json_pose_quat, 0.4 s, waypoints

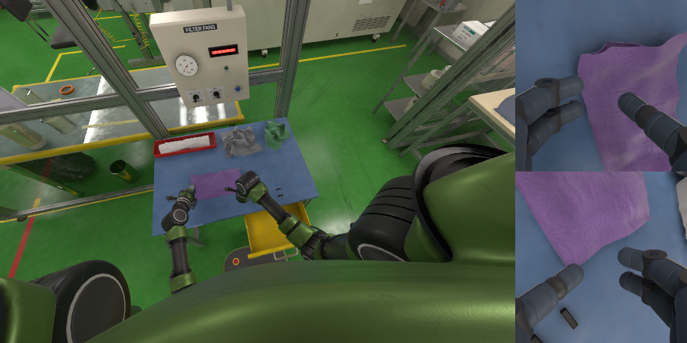R 461 -19 865, 61 0 -79, 74 -34 57, 28, tips 0 -23 145, 12 22 146, -12 22 147. L 464 228 866, 42 1 -91, 85 -34 39, 28, tips 0 23 145, 12 -23 147, -12 -22 147. Base. Camera 94 -14 1709, 45 -11 -88, -23 -97 0
{"right": {"position": [0.461, -0.019, 0.865], "rotation": [0.184, 0.775, 0.542, 0.266], "gripper": 0.028, "thumb": [0.000, -0.023, 0.145], "index": [0.012, 0.022, 0.146], "middle": [-0.012, 0.022, 0.147]}, "left": {"position": [0.464, 0.228, 0.866], "rotation": [0.121, 0.799, 0.562, 0.179], "gripper": 0.028, "thumb": [0.000, 0.023, 0.145], "index": [0.012, -0.023, 0.147], "middle": [-0.012, -0.022, 0.147]}, "base": [0.000, 0.000, 0.000]}

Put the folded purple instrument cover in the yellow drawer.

{"right": {"position": [0.490, 0.026, 0.891], "rotation": [0.077, 0.907, 0.378, 0.168], "gripper": 0.060, "thumb": [0.000, -0.039, 0.145], "index": [0.012, 0.038, 0.146], "middle": [-0.012, 0.038, 0.147]}, "left": {"position": [0.499, 0.276, 0.896], "rotation": [0.051, 0.888, 0.446, 0.098], "gripper": 0.045, "thumb": [0.000, 0.032, 0.145], "index": [0.012, -0.031, 0.147], "middle": [-0.012, -0.030, 0.147]}}
